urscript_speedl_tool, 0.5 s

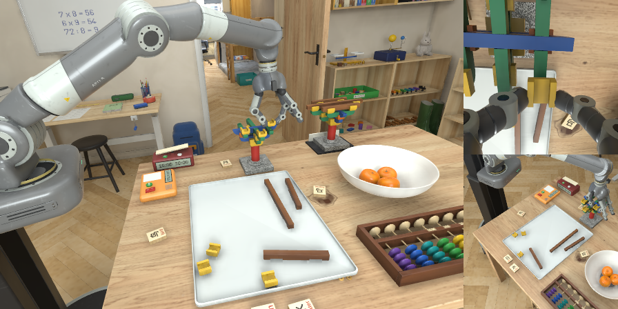R 118 339 928, 5 100 1, 98 -5 18, 24, tips 0 -24 175, 30 102 174, 0 23 178, -30 98 175. Base. Camera 552, -3 45 89, 100 7 0

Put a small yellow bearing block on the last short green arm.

speedl(in_tool([0.001, -0.001, 0.024, 0.00, 0.00, -0.01]), a=5)
rq_move(240)
set_thumb([0.000, 0.000, 0.000])
set_index([0.000, 0.000, 0.000])
set_middle([0.000, 0.000, 0.000])
set_ring([0.000, 0.000, 0.000])
set_base([0.000, 0.000, 0.000])
